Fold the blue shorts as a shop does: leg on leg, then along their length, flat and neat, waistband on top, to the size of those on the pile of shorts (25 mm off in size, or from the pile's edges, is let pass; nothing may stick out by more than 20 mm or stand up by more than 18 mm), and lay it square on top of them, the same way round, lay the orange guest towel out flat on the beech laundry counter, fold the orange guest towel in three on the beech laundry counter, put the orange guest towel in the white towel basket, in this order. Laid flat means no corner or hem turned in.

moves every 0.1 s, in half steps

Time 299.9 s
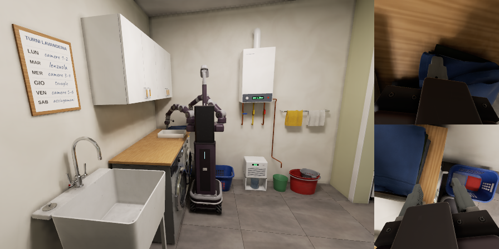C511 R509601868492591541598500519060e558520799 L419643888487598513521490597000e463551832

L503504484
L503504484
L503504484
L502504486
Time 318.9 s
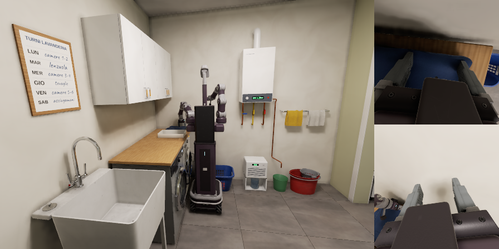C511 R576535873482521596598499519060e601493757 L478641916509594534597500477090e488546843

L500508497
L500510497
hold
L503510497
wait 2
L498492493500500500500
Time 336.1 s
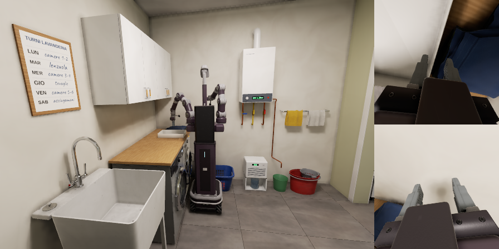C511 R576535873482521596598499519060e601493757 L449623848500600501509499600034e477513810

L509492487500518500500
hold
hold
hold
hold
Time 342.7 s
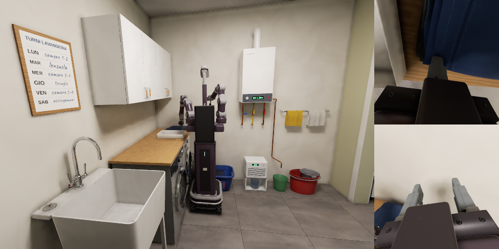C511 R576535873482522596598499519060e601493757 L478641857500600500523500597000e489523825

L501506499
hold
hold
hold
L501502499
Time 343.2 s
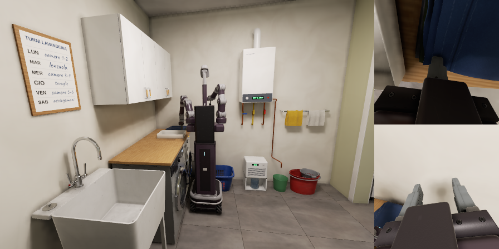C511 R576535873482521596598499519060e601493757 L478642857499600500523500597000e489524826

L501504499
hold
hold
L500504497
hold
L501506499
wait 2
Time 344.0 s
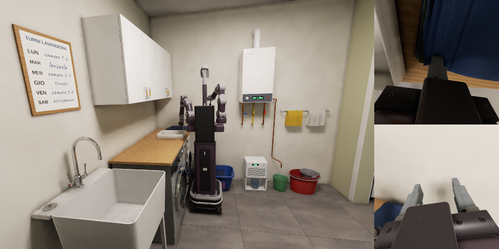C511 R576535873482521596598499519060e601493757 L478643857499600500523500597000e489524826

hold
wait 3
R508510497494504500500 L503490497
R517524493487506499500 L503476497
R524532492484506499500 L503464497
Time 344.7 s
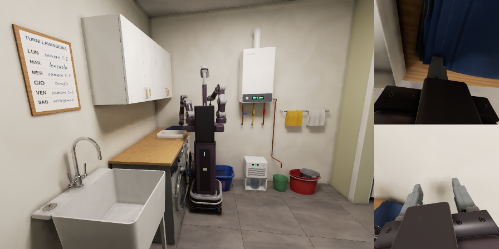C511 R577537873484526595599499517060e601493756 L478641857499600500523500597000e489522825

R528534490484508499503 L504458498500502500510
R532540488483508498500 L507460498501512501508
R533544490483508498500 L510464501502522504500
R536548489483508498500 L514466502502526504505
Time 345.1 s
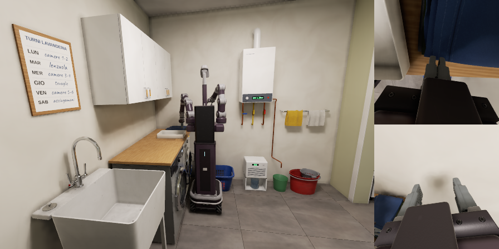C511 R583546871489537592599500512063e601493757 L479633857498600501531500595006e492517821

R538550488483508498500 L519468503502526504511
R539554486482508500500 L524468506503528505500
R540554488483508501500 L527470508503528505506
R540554488484508499500 L529470510503528503500
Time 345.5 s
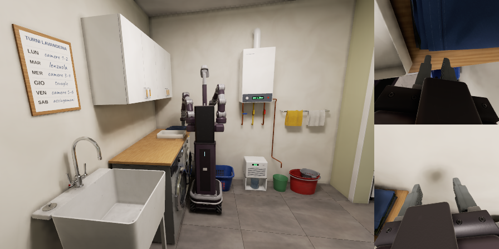C511 R591557869494548587600501507063e601493759 L484627859495600504549499587023e496513817

R542556486483508498500 L532472510503528503506
R542556486483508498500 L535474509502528504500
R540556485483508498503 L537476509502528504505
R540556485484508499500 L536478511504528504500
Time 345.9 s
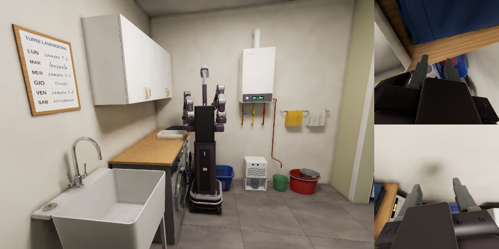C511 R598569867499558581600500501064e601493764 L491621861493600507566500575034e501510815

R542556483484508499500 L535480509504528504506
R541556481482510500500 L534484507502528504500
R543558479477510501500 L533486505502528504504
R545560476475510501500 L534488504504528501500
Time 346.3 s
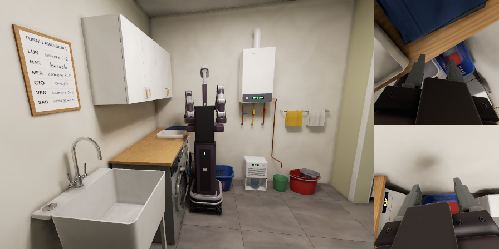C511 R607581863504569573600500495066e602495770 L498618863492599510580501560044e505508813

R547564472475510501500 L534490504506530500505
R545562471476510503500 L536492502504530501500
R541560469476510503503 L538492502506530503504
R532550473479508503500 L537492501506528500500
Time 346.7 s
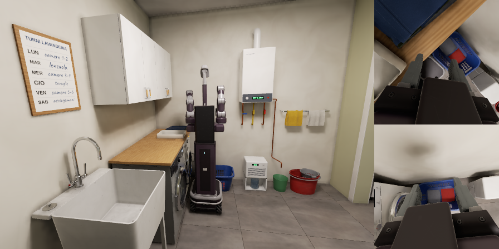C511 R615594858508581559599500487069e604496777 L505617864493599516591500541053e508507811

R523542477480508501500 L535492499506526500500
R512538481482506502500 L534492501504526501504
R505536483482502502500 L537494501504528501500
R501536484483500504500 L540494501506530500504
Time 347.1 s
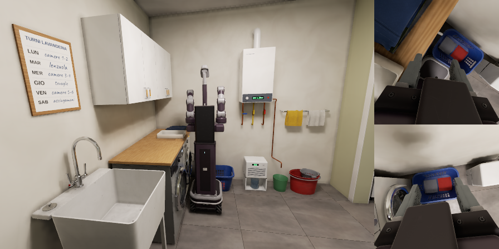C511 R618603854508588547599500483069e606499783 L512615865496598520597499522057e511506809

R499534483483500504500 L540494501506530500500
R498532485485500502500 L535494499506530500505
R498528485485500502500e505506534 L533494500506530500500e504500496
R498524487485500502500e504502522 L527496500506530500504e505498497
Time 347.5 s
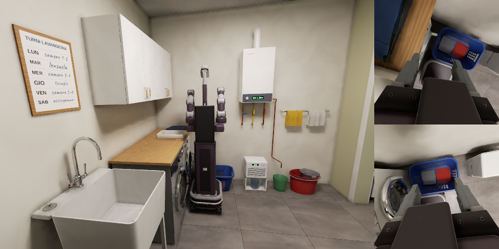C511 R617610851506593536599500483069e607501789 L520615865501597524600499501066e513505807

R498520490485500502500 L524496500506532503500
R498514493487500502500 L517498499504524501500
R500504494493500502500 L508496500503512500500
R498500496497500500500
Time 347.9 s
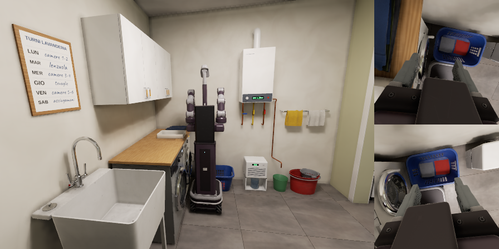C511 R617613850505596528599500483069e607502793 L524614866504596527599500484070e514505807

hold
hold
R501498499
hold
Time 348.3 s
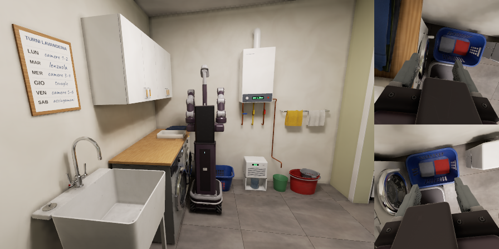C511 R617613850505596527599500483069e607502793 L523614866504596527599500484070e514505807

hold
L500498497
hold
R497498497 L498500496
hold
R499500499
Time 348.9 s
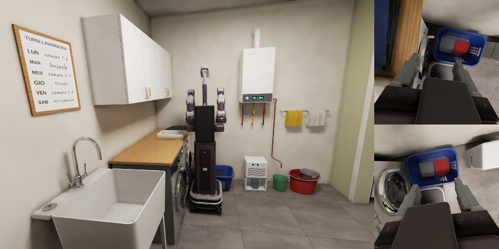C511 R617613850505596527599500483069e607502793 L523614865504596527599500484070e514505807

hold
hold
B499500500
B492496504
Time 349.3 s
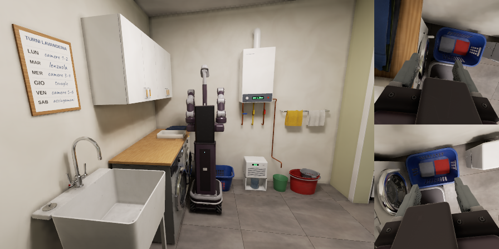C511 R617614850505596527599500483069e607502793 L523614865504596527599500484070e514505807

B479488511
B466480517
B457475522
L505492488 B453474523
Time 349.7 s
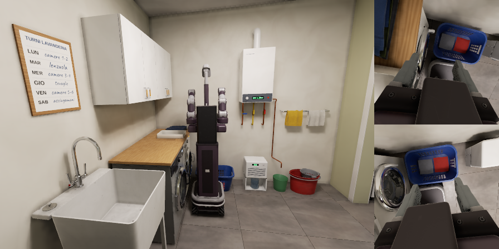C511 R617613840504596527599500488069e610502781 L523614851503596527599500488070e516504791

B455475522
B464480518
B479488512
B491495507
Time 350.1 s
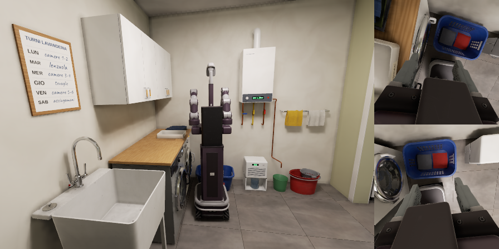C511 R619613825502596528600500493069e614502769 L524614831501596528600500493070e520505774

B492499510
B485500520
B475499532
B466498544
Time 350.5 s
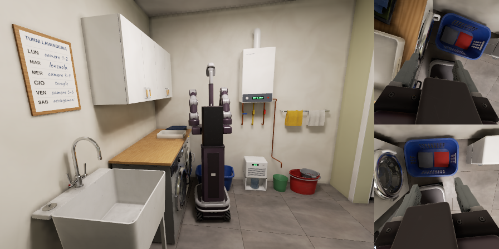C511 R612614825501596527600500499069e612502765 L517615826500596527600500499070e517505765

B458497555
B451496564
B446495571
B442495577
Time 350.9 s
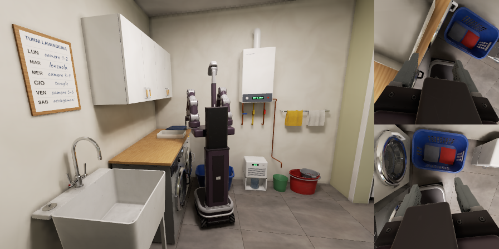C511 R594614811496596527599500516069e604502753 L500614795495596527599500517070e511505736

B440494580
B439494580
B439494580
B442495577
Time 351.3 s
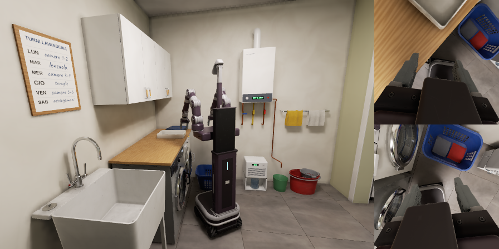C511 R574613789490596526592499539069e596502736 L487614752489596525592500539070e510505698

B446495572
B451496564
B458496556
B466497545
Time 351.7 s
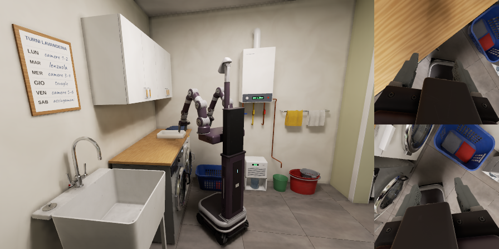C511 R562613769485596523583499555069e594502722 L483614716485596523583500556070e516505668

B474498534
B483500522
B493500510
B499502505
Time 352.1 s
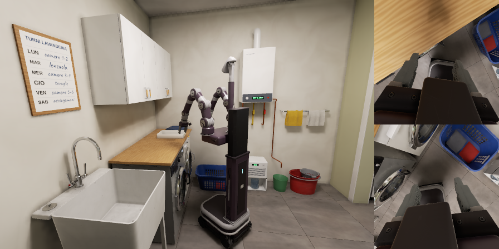C511 R558613761483596522579500561069e593502716 L484614702483596522579500562070e520505656

B501504508
B502508516
B502511523
B501514530
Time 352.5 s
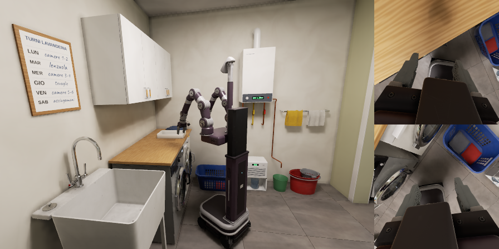C511 R551614759482596521576500565069e588502715 L478614698482596521576500565070e517505652

R500496494 B501517536
B502520543
B502523548
B502526554
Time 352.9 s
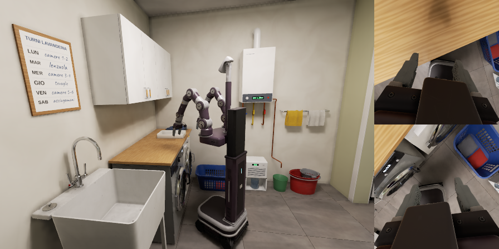C511 R531614749480596519568500573069e573502709 L466614679480596518568500574070e510505639

B502529560
B502531565
B502533569
B502535574
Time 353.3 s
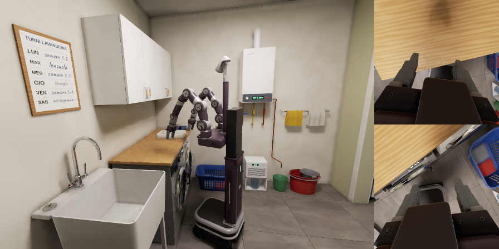C511 R502614729477596515553500585069e551502698 L452614649477596514553500585070e502505617

B501536577
B501538580
B502539583
B502540585
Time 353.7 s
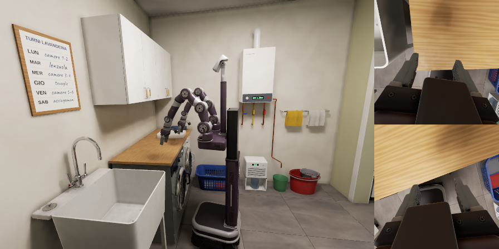C511 R477614702474596510536500593069e528502678 L443614613474596509535500594070e499505588

B502541588
B502541587
B502542588
B501542588
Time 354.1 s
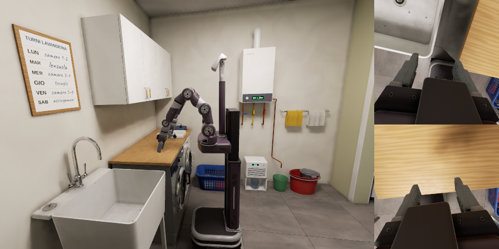C511 R450614656473596502508500600069e508502651 L443614561473596502507500600070e503505557

B501542588
B502541587
B502540585
B502539582
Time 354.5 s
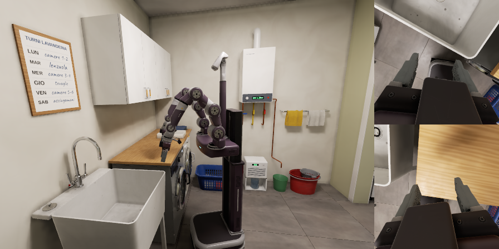C511 R438614609473596496482500598069e496502620 L456614516473596495482500598070e514505527

B502538579
B502536576
B501534573
B501532568
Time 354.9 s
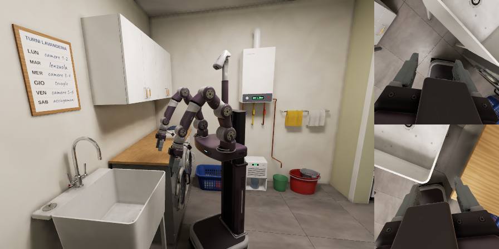C511 R438614568474596490461500592069e492502591 L476614481475596489460500592070e531505504

B502530564
B502528560
B502525554
B502523548
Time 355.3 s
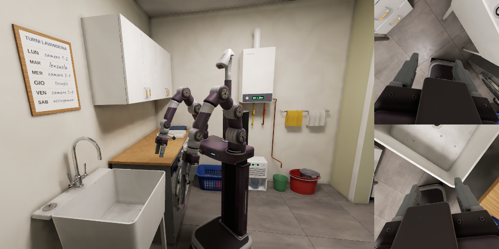C511 R445614536477596485445500584069e493502568 L497614456477596485445500583070e546505489

B502520541
B501517535
B501513529
B501510522
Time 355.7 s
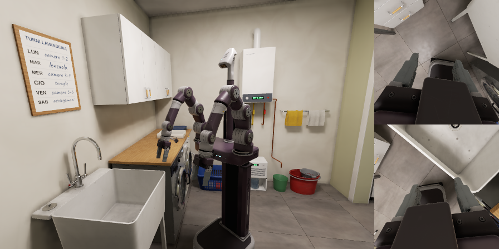C511 R451613517478596483437499577069e496502554 L512614444479596483436500577070e557505482

B501507515
B500504508
B502501505
B508498511
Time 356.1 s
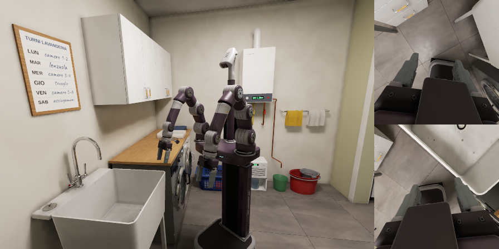C511 R453613512479596482434500575069e497502550 L516614440479596482434500575070e560505480

B517497523
B526495536
B534494547
B541493558
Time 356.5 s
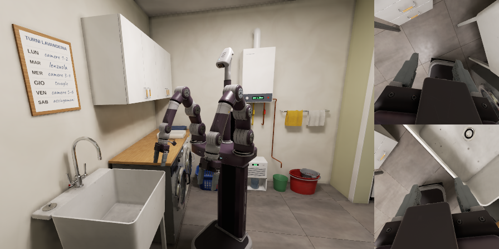C511 R449613496481596480427500569069e488502538 L518614431481596480427500568070e558505474

B546493566
B551493573
B555493577
B557492580
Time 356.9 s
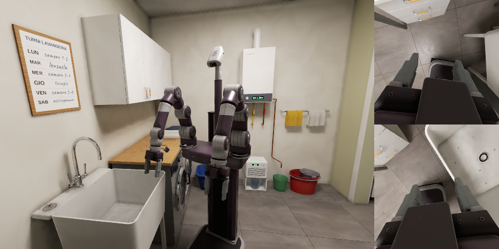C511 R445614461485596476415500553069e475502510 L526614411486596476415500552070e557505462

B557492581
B556493579
B553493574
B548493567
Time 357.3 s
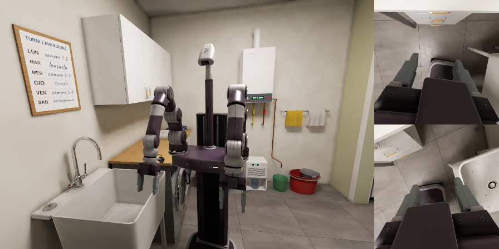C511 R449614421491596474405500532069e468502476 L539614391492596474405500531070e558505448

B542494559
B535494551
B527495540
B519496528
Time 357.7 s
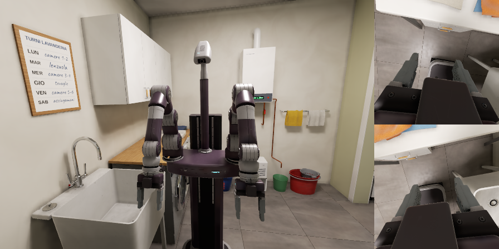C511 R457614396495596473401500517069e467502454 L551614380496596473401500517070e561504440

B510498514
hold
hold
hold
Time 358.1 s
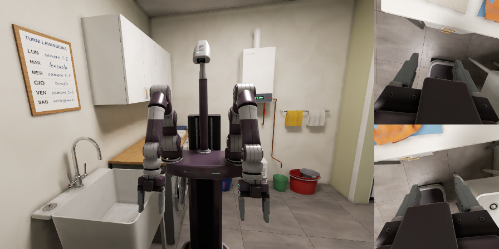C511 R459613393496596473401500515069e467502450 L553614379496596473401500514070e561504438

hold
hold
hold
hold
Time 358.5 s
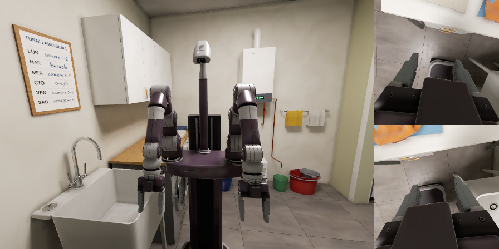C511 R459614392496596473401500515069e467502450 L553614379496596473401500514070e561505438

hold
hold
hold
B501500500
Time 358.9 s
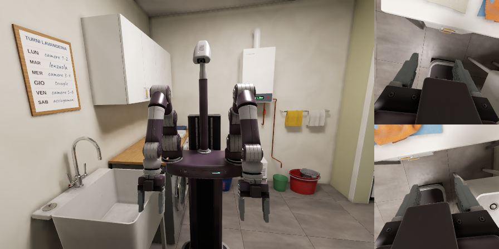C511 R459613393496596473401500515069e467502450 L553614379496596473401500514070e561505438

B507500500
B517500499
B529500498
B540499498
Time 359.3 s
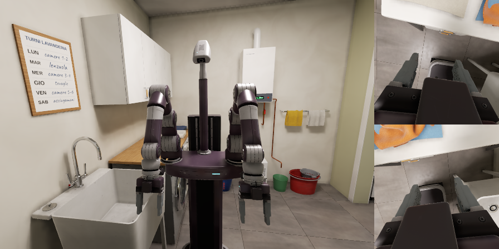C511 R458613388495596472401500515069e466502444 L552614374496596472401500514070e560505431

B550499498
B557499497
B561499496
B564499496
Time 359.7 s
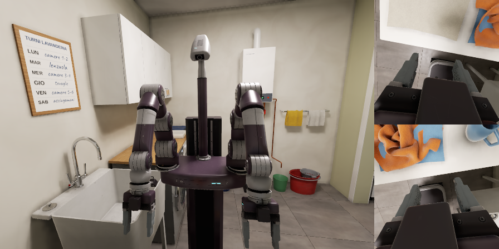C511 R453614364495596473401500516069e462502422 L547614350496596473401500515070e556505408

B563499497
B560500497
B556500497
B549499497
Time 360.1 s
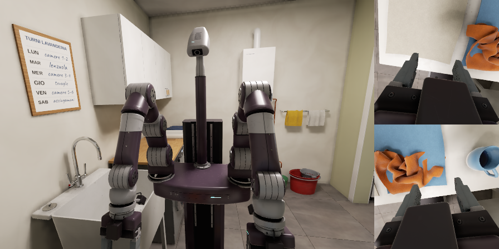C511 R448614340495596473401500517069e457502397 L541615324496596473401500516070e551505384

B540499498
B528500499
B517500499
hold
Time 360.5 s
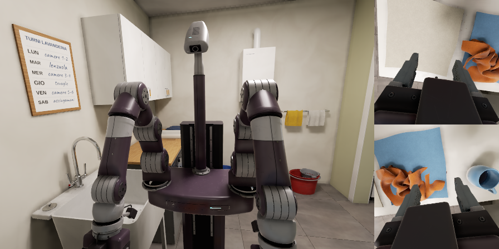C511 R445614327495596473401500517069e455502385 L538615311496596473401500517070e548504371

hold
hold
hold
hold
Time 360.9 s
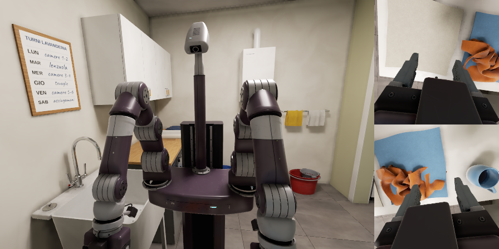C511 R445613328495596473401500517069e455502385 L538614312496596473401500517070e548505370

hold
hold
hold
hold
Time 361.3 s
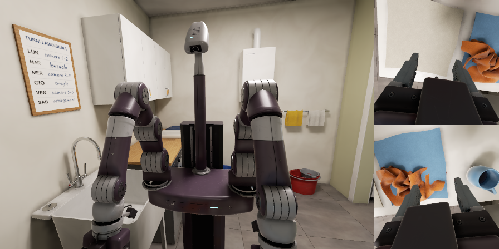C511 R445614328495596473401500517069e455502385 L538614312496596473401500517070e548505370

hold
L490506505506506505494
L479514508511510512488
L471518512514512515500
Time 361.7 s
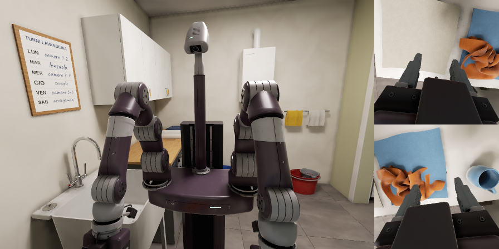C511 R445614328495596473401500517069e455502385 L536616312491597477402496520058e548506369

L467520513514514515493
L463524515514514515500
L461526516512514513494
L461526516511512515500
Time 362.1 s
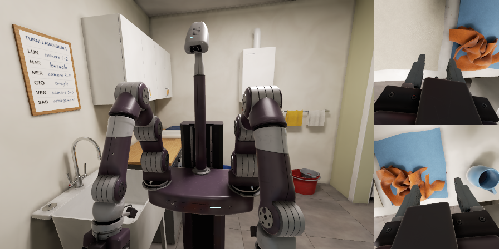C511 R445614328495596473401500517069e455502385 L529621315480597488405484528045e547510364

L463528515512512516497
L464530513511512515500
L467534513511512512496
L467538513508510512500
